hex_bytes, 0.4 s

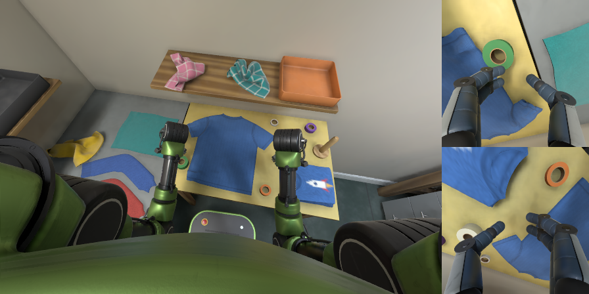R 273 679 291, 0 100 0, -89 0 -46, 35, tips 0 -26 145, 12 26 146, -12 26 146. L -212 722 357, 0 100 0, -77 0 64, 36, tips 0 27 146, 12 -25 146, -12 -26 147. Base. Camera 801, 0 89 46, 100 0 0

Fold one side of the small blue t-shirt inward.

800800800800800800B8D8008008008008008008008008006CE88C8A37317D86E6B75800800800800800800800800800800800800
